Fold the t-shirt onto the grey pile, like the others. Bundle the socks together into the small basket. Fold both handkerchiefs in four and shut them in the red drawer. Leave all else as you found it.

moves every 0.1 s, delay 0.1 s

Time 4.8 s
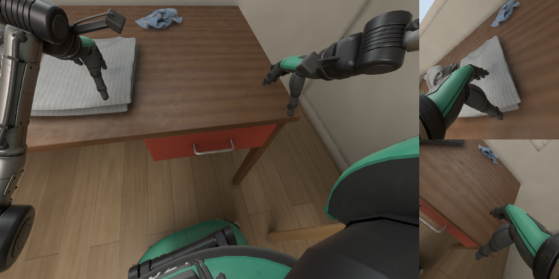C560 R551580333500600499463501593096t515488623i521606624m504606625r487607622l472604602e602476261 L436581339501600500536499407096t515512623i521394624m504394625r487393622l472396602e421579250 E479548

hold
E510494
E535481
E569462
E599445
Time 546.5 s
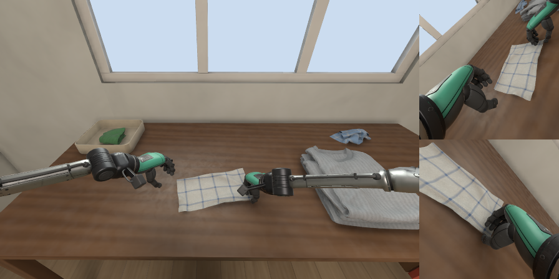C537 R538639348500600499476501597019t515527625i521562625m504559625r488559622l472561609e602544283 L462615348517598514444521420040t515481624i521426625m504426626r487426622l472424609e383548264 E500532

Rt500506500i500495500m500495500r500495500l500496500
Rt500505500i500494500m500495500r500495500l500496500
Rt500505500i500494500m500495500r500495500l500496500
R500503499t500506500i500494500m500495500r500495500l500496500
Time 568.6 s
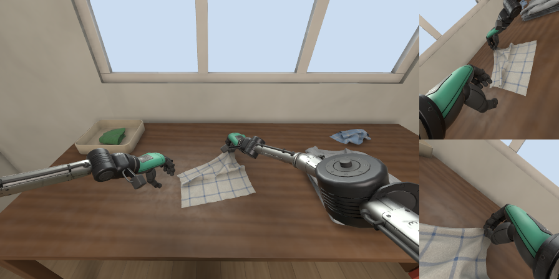C537 R522631406483592534480463591000t515542623i522554625m504554624r487550622l472552610e560560296 L462615348517598513444521420040t515481624i521426625m504426626r487426622l472424609e383548264 E500532

Rt500477502i500520501m500515501r500517499l501518499
Rt500486500i500512500m500510500
Rr501506500l501505499
Rt500499500m500503500
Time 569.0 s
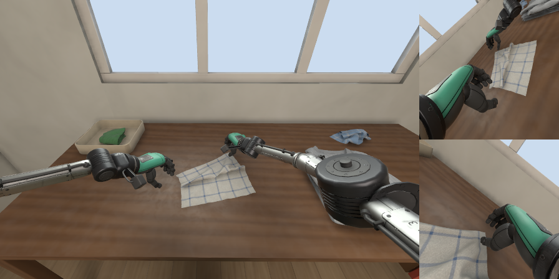C537 R522631406483592534480463591039t515520625i521574626m504572625r487572621l472575610e561560296 L462615348517598513444521420040t515481624i521426625m504426626r487426622l472424609e383548264 E500532

hold
hold
hold
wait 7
R501493496499500500500 L503502497499497501500i500499500m500499499r500499500l500499500
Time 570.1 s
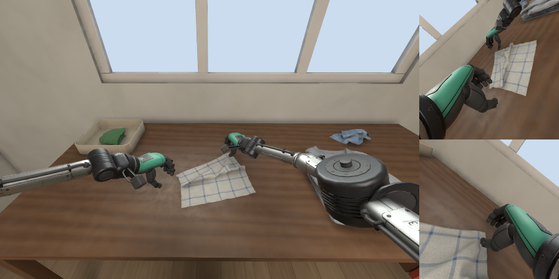C537 R522631406483592534480463591042t515518625i521575626m504575625r488576622l472577609e561560296 L462615348517598513444521420040t515481624i521426625m504426626r487426622l472424609e383548264 E500532

R503485493497500499500 L505504494498493502500
R506476489496501498500 L509505492498489503500m500499500
R506474483495501497500 L511506491498487503500
R507478480495500498500 L511507491498486503500
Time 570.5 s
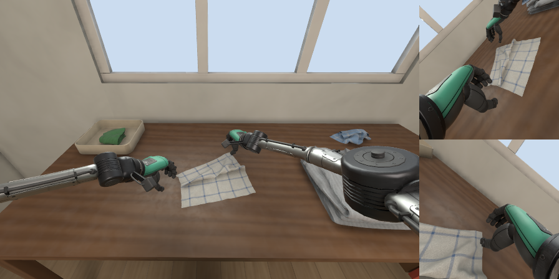C537 R524624403485594530480467592042t515519625i521575626m504575625r488576622l472577609e569555296 L465617345513598513454517413041t515481624i521425625m504425625r487425622l472423609e384550264 E500532

R506486478495500498500 L511507493498486503500
R507494477494500497500 L510507495497487502500
R507499477494499497500 L510507496497489501500
R508501476494499497500 L509507497497490501500
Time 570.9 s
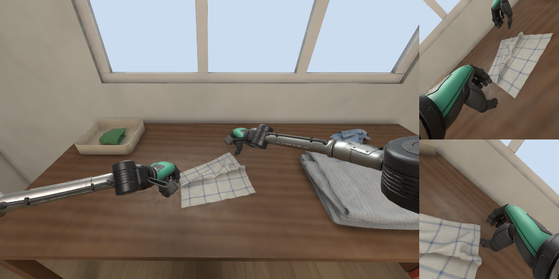C537 R527619393489597523480475595042t515519625i521575626m504575625r488576622l472577609e582549294 L469620342507599511472512405041t515481624i521425625m504425625r487425622l472423609e388555268 E500532

R508502475494499498500 L509507497498491502500
R508502474494500498500 L509507496498491502500
R508504472494500497500 L509507496497490501500
R508505471494499497500 L509506497497490501500
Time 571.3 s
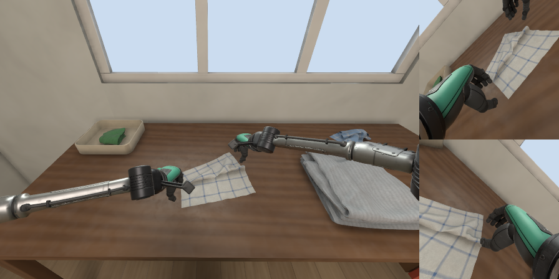C537 R530620382492598516478483596042t515519625i521575626m504575625r488576622l472577609e590546291 L473623341504600508485508401041t515481624i521425625m504425625r487425622l472423609e392559272 E500532

R508506471494499498500e516493491 L509506498497491501500e513505512
R509508470494499498500e515494491 L509507498497491501500e514504512
R509510469494499497500e515497490 L508507499497490501500
R509512467495499497500e515498489 L508506499498490501500
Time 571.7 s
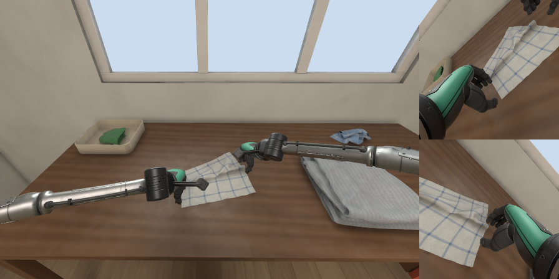C537 R534622369496600508477492597042t515519625i521575626m504575625r488576622l472577609e597544286 L476626340502600504500504400041t515481624i521425625m504425625r487425622l472423609e398561277 E500532

R509514467495500497500 L507506498498491501500
R507512473495500498500 L506504499498493501500
R505511480496500499500 L504503500498495501500
R503506490 L501502501499497501500
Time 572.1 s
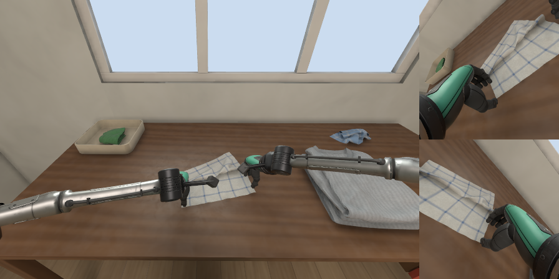C537 R538628356499600501476499597042t515519625i521575626m504575625r488576622l472577609e603544282 L479628339500600501512500401041t515481624i521425625m504425625r487425622l472423609e403564280 E500532

L501500500
hold
hold
hold
R500507501499499499500 L500507502499499499500
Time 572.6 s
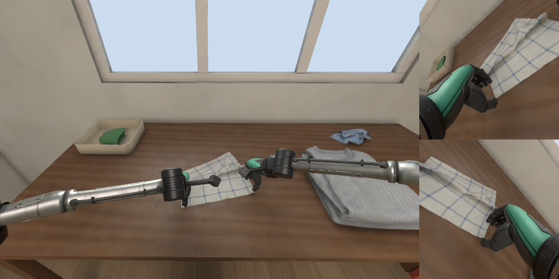C537 R538629355499600500476500597042t515519625i521575626m504575625r488576622l472577609e604544281 L479629339500600500514500401041t515481624i521425625m504425625r487425622l472423609e405565281 E500532

R500514502498499499500 L501513504498498499500
R500517502497500499500 L501516505498497500500
R500514503498500499500 L501515505498498500500
R499509502 L500509503
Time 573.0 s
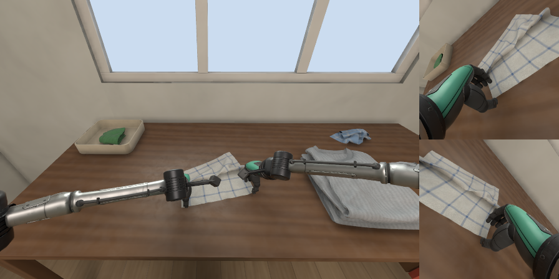C537 R539633355501600497476503597042t515519625i521575626m504575625r488576622l472577609e602546282 L480633341500600498516498401041t515481624i521425625m504425625r487425622l472423609e407566281 E500532

hold
hold
hold
L500500500500499500500
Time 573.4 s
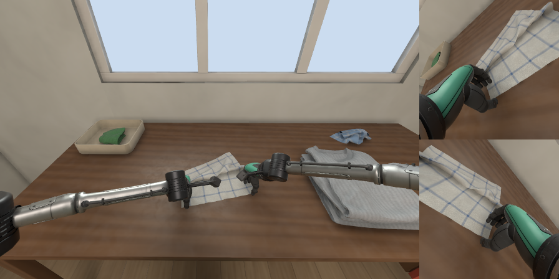C537 R538636356501600497475503597042t515519625i521575626m504575625r488576622l472577609e601547283 L480636341501600497517497402041t515481624i521425625m504425625r487425622l472423609e408567282 E500532

R501502500 L500502500
R501504500 L501504500
R500504500 L501505499
R500504500 L500505499
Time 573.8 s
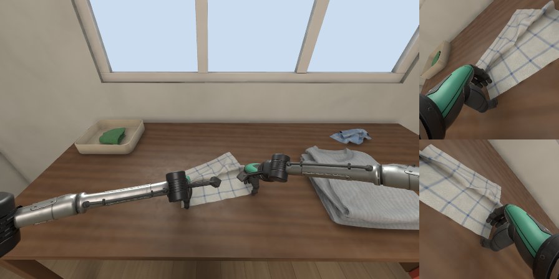C537 R539637356501600497475503597042t515519625i521575626m504575625r488576622l472577609e601548283 L480636341501600497518497402041t515481624i521425625m504425625r487425622l472423609e408568281 E500532

R500504499 L499505499
R500505499 L500505500
R500504500 L500505500
R500500500 L500500500
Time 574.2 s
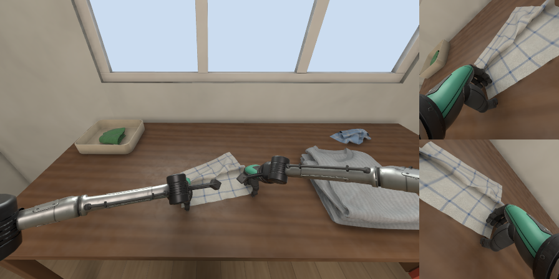C537 R539639356501600497475503597042t515519625i521575626m504575625r488576622l472577609e600549283 L480639341501600497518497402041t515481624i521425625m504425625r487425622l472423609e409569281 E500532

hold
hold
hold
hold
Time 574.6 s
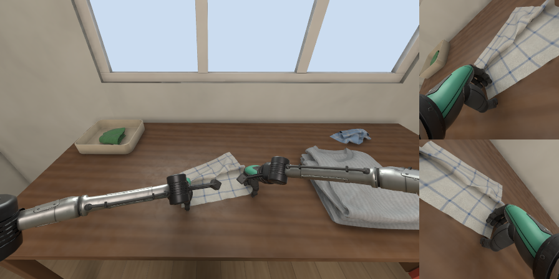C537 R539639356501600497475503597042t515519625i521575626m504575625r488576622l472577609e600549283 L480639341501600497518497402041t515481624i521425625m504425625r487425622l472423609e409569281 E500532

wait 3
R500501500 L500501500
R500502500
R500503500 L500502499m501499501
Li501500501
R500502500499500500500
Lm500499500
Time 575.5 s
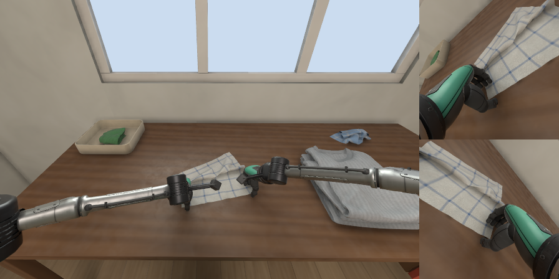C537 R539639356501600497475503597041t515519625i521575625m504575625r488576622l472577609e600549284 L480639342501600497518497402041t515481624i521425626m505425625r487425622l472423609e409569282 E500532

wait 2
Li500499500
Rt500505500i500496500m500497500r500496500l500496500 Lt500497501i500505500m500503500r500504500l500504500
Rt500511500i500491500m500491500r500491500l500490500 Lt500492501i500511500m500509500r500509500l500510500
Rt500513500i500487500m500488500r500488500l500488500 Lt500489500i500513499m500512500r500512500l500512500
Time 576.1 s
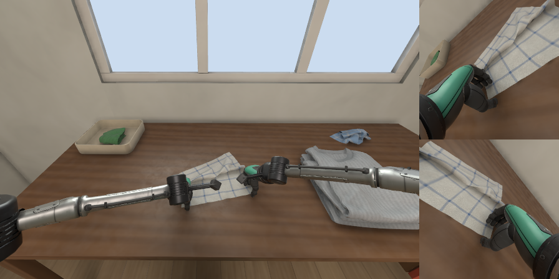C537 R539639356501600497475503597037t515521625i521573626m504573625r488574622l472575609e600549284 L480639342501600497518497402038t515480624i521427626m504426625r487427622l472425609e409569281 E500532

Rt500503500i500498500m500499500r500494500l500495500 Lt500492500i500508500m500511500r500505500l500505500
Rt501508498i500496499m500499499r500494500l500495500 Lt500495500i500505500m500505500r500505500l500504500
R501503499t501513496i500493498m500497499r500495500l500495500 Lt500499500i500501500m499500500r500505500l500504500
Rt501515496i500491498m500494499 Lt501493498i500505498m500501499r500508500l500508500
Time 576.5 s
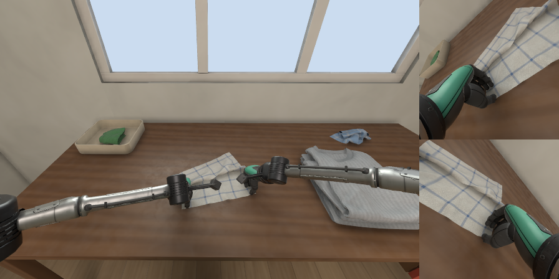C537 R538639356501600497475503597019t515532624i521565625m504567625r488563622l472565609e600549284 L480639342501600497518497402018t515470625i521437626m504438625r487436622l472434609e409569281 E500532

Lt501487497i499508498m500504499r500507500
Rr500498500 Lt501488496
R500502499t500503499i500498499m500499500l500499500 Lt501492497i500505499
Rm500499500r500498500l500498500 L500501500t500498499m500502500r500502500l501502500
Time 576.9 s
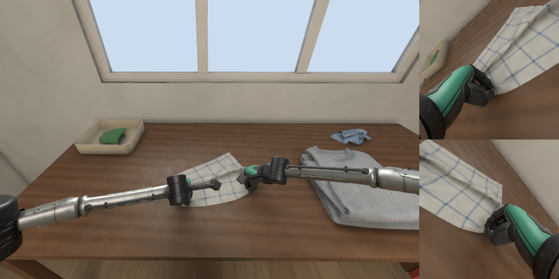C537 R539639356501600497475504597001t516543621i521558624m504561624r488559622l472562609e600549283 L480639341501600497518497402001t516459622i520444624m504441624r487444622l472441609e409569281 E500532

Rt500502500i500498500 L500502500t500502501i500501500m500500501
Rt500500501i500499500 Lt500503502i500499501
Rt500499501m500500501 Lt499504502l500501500
Rt500498501i500500501r500499500l501499500 Lr500501500l500502500
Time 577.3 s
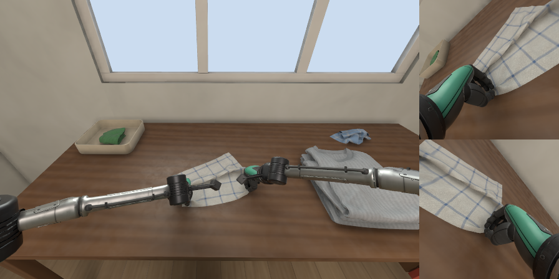C537 R539639356501600497475503597001t516543622i521557624m504560624r488558622l472560609e600549284 L480639342501600497518497402003t516461623i521445624m504442624r487446622l473443609e409569281 E500532

R500503500t500496501i500501501r500498500 Li500499501m500500501r500502500
Rt500496501l500498500 Ll500502500
Rt500496501 Lt500501500
Rt500497501i500503501m500501501 Lr500501500l500501500
R501502499t500497501
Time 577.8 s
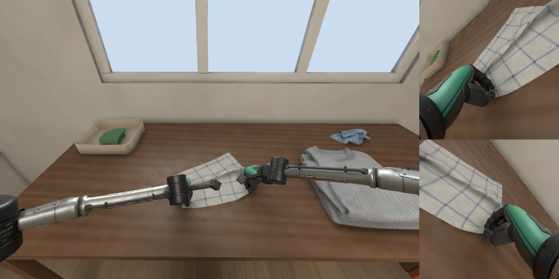C537 R538639356501600497475503597004t516539623i521557624m504560624r488556622l472558609e600549284 L480639342501600497518497402005t515464624i521445625m504443625r487447622l473446609e409569281 E500532

hold
Rt500498501
R500503500 L500502500
Rm500501501
Rr500499500
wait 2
R501501500t500501500i500501501 L500501500t500499500i501500500
R501500500t500505498i500499500m500499500 L500499500t501494499i500502500m500501500
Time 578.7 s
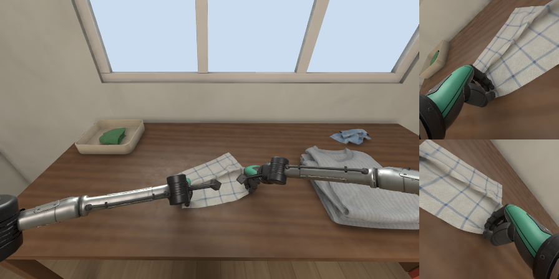C537 R539639356501600497475503597007t515537624i521558624m504560624r488555622l472558609e600549284 L480639342501600497518497402005t515464624i521445625m504443625r487448622l473446609e409569281 E500532

Rt501510497i500496499m500498500l500499500 Lt501489497i500505498m500503499
Rt501512496i500494498m500497499 Lt501488496i499506498m500504499r500501500l500501500
Li499506498
Rr500499500
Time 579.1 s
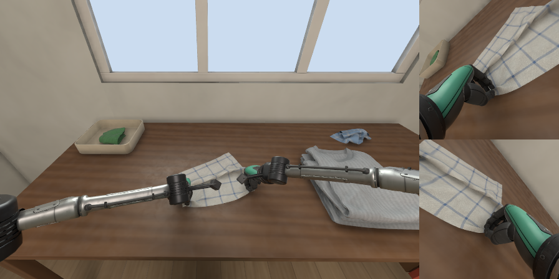C537 R539639356501600496475504597000t516545621i521555624m504557624r488555622l472557609e600549283 L480639341501600496518496402000t516460623i521446625m504445625r487448622l473447609e409569281 E500532

Rm500499500 Lt501490497r500501500l500501500
Rl500499500 Li500507498m500502499
Ri500496499m500499500
Rt501505498m500499500r500499500 Lt501489496i500508497m500503499r500501500l500501500
hold
Rm500499500
Lm500503499
Rl501499500
hold
Ri499495499
R500499499 Lr500501500
